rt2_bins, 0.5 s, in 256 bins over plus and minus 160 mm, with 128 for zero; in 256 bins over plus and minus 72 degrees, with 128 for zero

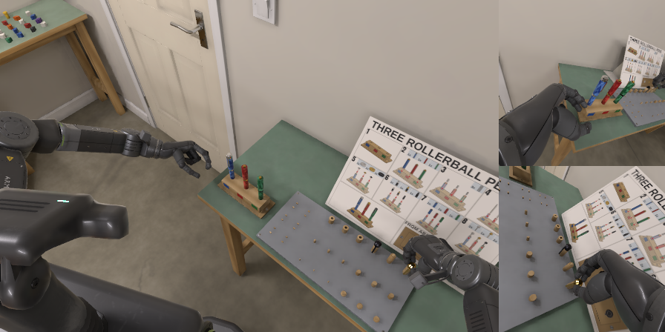R 408 -528 58, 0 0 -100, 92 39 0, 11, tips 16 31 124, 23 57 125, 6 58 126, -10 41 60, -21 40 54. L 535 90 81, -34 -75 -57, -91 42 -1, 29, tips 15 -25 125, 24 -69 126, 6 -69 126, -10 -40 66, -21 -39 59. Base. Camera 17 -259 868, 57 21 -79, 29 -96 -5

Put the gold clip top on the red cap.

0 127 128 147 128 128 128 255 128 128 128 128 128 128 128 128 128 128 128 128 128 129 127 128 128 128 128 128 128 175 128 128 128 128 128 128 128 128 128 128 128 128 128 128 128 128 128 128
